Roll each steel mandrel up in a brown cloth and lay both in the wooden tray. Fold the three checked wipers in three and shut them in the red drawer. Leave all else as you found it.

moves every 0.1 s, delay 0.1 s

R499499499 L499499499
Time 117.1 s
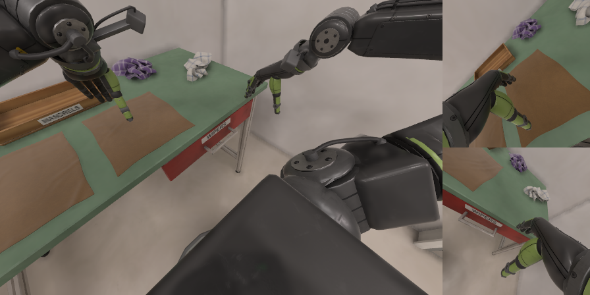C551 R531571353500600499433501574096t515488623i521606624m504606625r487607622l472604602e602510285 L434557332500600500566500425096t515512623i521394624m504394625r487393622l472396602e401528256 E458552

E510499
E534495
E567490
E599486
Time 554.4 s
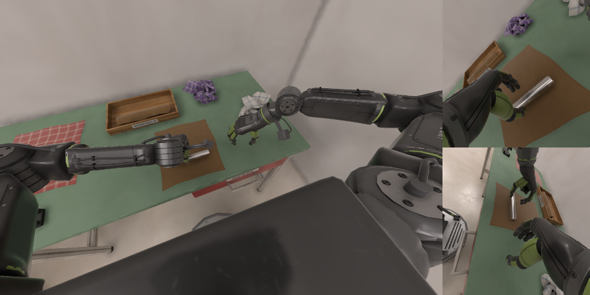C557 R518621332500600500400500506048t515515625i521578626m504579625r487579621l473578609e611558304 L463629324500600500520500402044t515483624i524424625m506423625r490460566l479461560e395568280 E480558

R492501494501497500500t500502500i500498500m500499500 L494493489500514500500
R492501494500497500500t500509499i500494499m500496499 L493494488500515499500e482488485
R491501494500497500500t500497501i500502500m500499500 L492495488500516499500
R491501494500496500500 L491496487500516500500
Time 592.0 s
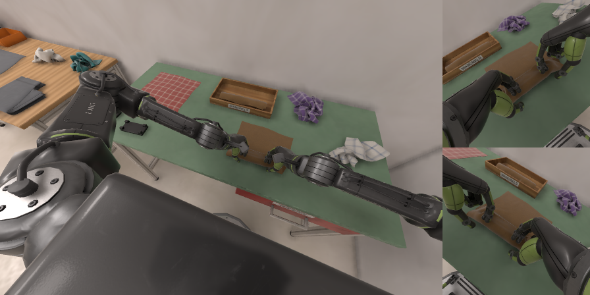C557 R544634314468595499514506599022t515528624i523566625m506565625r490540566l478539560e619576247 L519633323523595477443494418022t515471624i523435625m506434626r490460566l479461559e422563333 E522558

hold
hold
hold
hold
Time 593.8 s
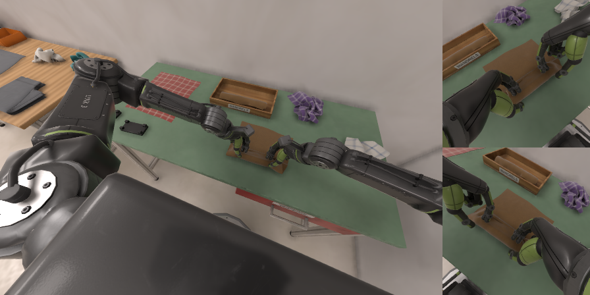C557 R546630317462591484513522597022t515528624i523566625m506565626r490540566l478539560e619571251 L520629327517591463444478420022t515471624i523435625m507435626r490460566l479461559e425556335 E522558

R505501511489500504500 L504501511489500504500e514494504
R504502509490500504500 L504503510489500504500
R504504508490500504500 L504504509490500504500
R503504508491500504500 L503504507491500504500
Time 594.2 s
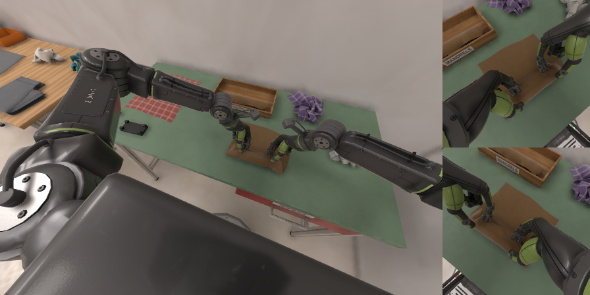C557 R548631322457584469511540591022t515528624i523566625m506565626r490540566l478539560e616569257 L522630332511584447446460426022t515471624i523435625m507435626r490460566l479461559e430553336 E522558

R502504506493500503500 L502504505493500503500
R501502503496500502500 L501502503496500501500
hold
hold
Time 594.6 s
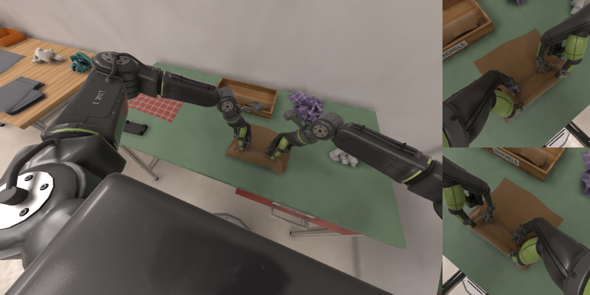C557 R549633325453578460509550586022t515528624i523566625m506565626r490540566l478539560e614570260 L523632335507578438447450431022t515471624i523435625m507435626r490460566l479461559e434555337 E522558

hold
hold
hold
hold
R500499499
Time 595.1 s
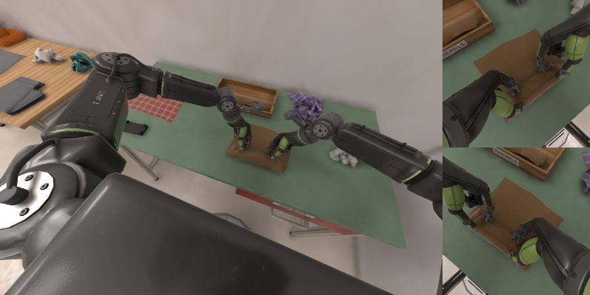C557 R549633325453578460509550586022t515528624i523566625m506565626r490540566l478539560e614570260 L523632335507578438447450431022t515471624i523435625m507435626r490460566l479461559e434555337 E522558

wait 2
R500501497 L499500497
R499503496 L498502496
R498504495 L498504495
R498503496 L498504496
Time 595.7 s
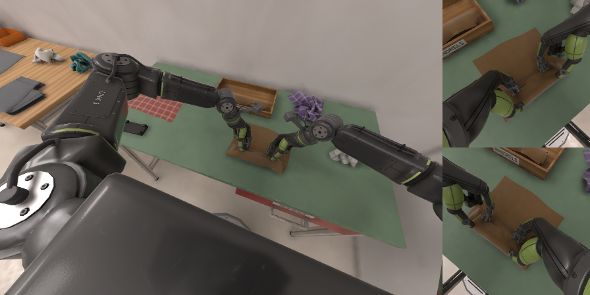C557 R548634324453578460509550586022t515528624i523566625m506565626r490540566l478539560e614570260 L522633334507578438447450431022t515471624i523435625m507435626r490460566l479461559e434555337 E522558

R499503496 L498503496
R499504496 L499503496
R498504496 L499503496
R498503496 L499503496
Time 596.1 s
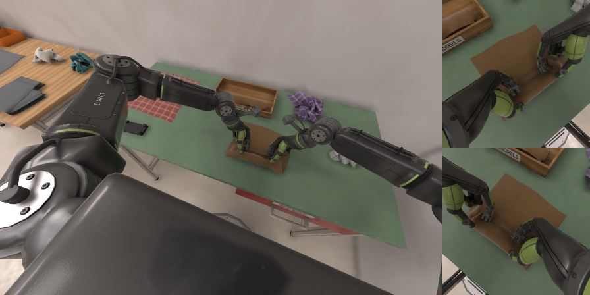C557 R548635323453578460509550586022t515528624i523566625m506565626r490540566l478539560e614571259 L522634332507578438447451431022t515471624i523435625m507435626r490460566l479461559e433556337 E522558

R499503497 L498503497
R499503497 L499503497
R499502498e499498502 L499502498
L499501498499500501500
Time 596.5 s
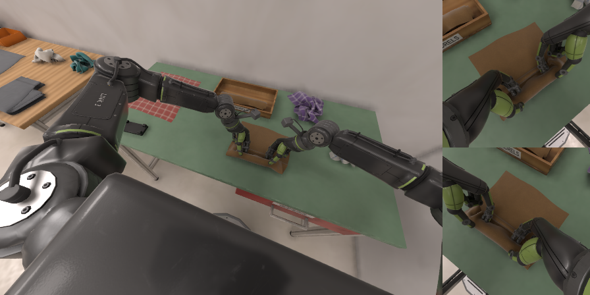C557 R548637321453578460509550586022t515528624i523566625m506565626r490540566l478539560e614572259 L522636331507578438447451431022t515471624i523435625m507435626r490460566l479461559e433557337 E522558

R500501500497500501500m500501500 L500501500497500502500
R500502500495500502500 L501501500495500502500
R501501501494501502500 L500501501494500502500
R501500501494500502500m500502500 L500500502494500502500
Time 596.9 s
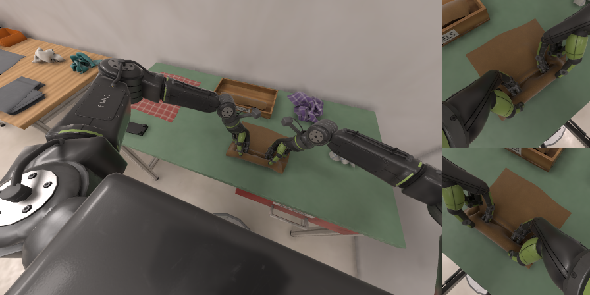C557 R548638322451575456508554584022t515528624i523566625m506564625r490540566l478539560e613572260 L522637332505575434449445434022t515471624i523435625m507434626r490460566l479461559e435558337 E522558

R500500501495500502500t500501500 L500500501495500502500
R500500501495500502500 L501500501496500502500
hold
L500499499499500500500
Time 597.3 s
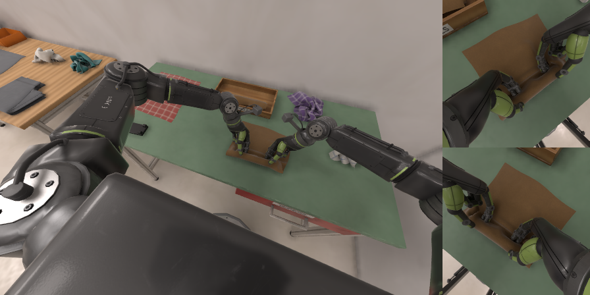C557 R548638322449570450507561579023t515528624i523566625m506565625r490540566l478539560e611573262 L522637332503570429450439438021t515471624i523435625m507435626r490460566l479461559e437560337 E522558

R499499499
Lm499500500
L499499500501500500500
R500499500503500499500 L500499501503500499500
